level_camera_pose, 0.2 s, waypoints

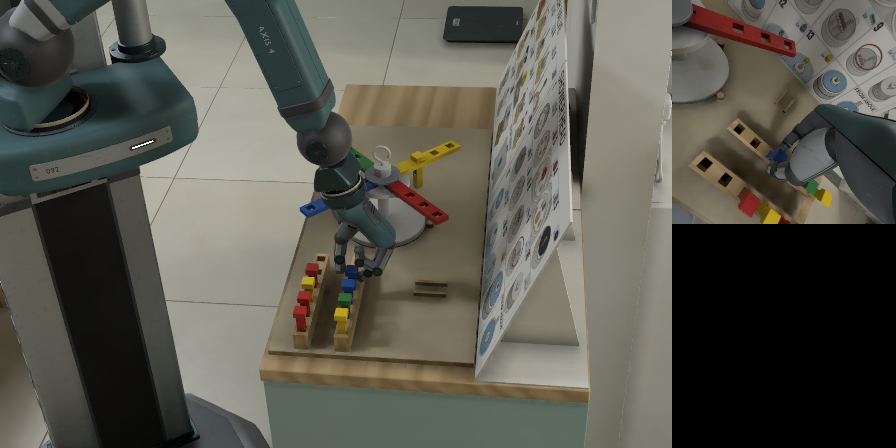R -37 989 1241, -38 92 3, 91 38 -15, 7, tips 15 30 124, 15 62 126, 6 43 74. Base. Camera 1061, -4 59 81, 100 6 0
R491747560462592503591538485007t500500500i500500500m500500500 B500500500

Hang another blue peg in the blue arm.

R491747560462592503591538485000t500503500i501494500
